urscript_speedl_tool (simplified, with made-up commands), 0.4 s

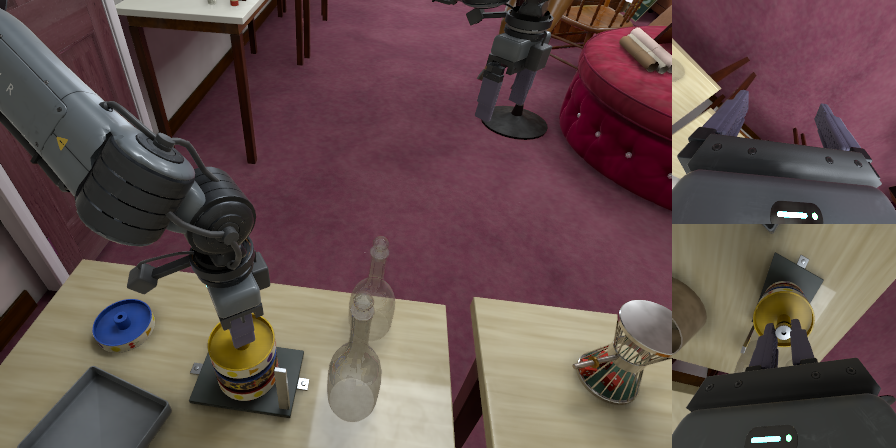R -115 492 321, 1 100 0, -47 0 88, 22. L 309 353 707, 0 100 0, 77 0 64, 94. Base. Camera 627, 2 68 73, 100 -3 0

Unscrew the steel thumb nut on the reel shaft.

right: speedl(in_tool([0.000, -0.001, -0.001, 0.00, 0.01, -1.80]), a=5)
right: rq_move(223)
left: speedl(in_tool([0.000, 0.000, 0.000, 0.00, 0.00, 0.00]), a=5)
left: rq_move(0)
set_base([0.000, 0.000, 0.000])
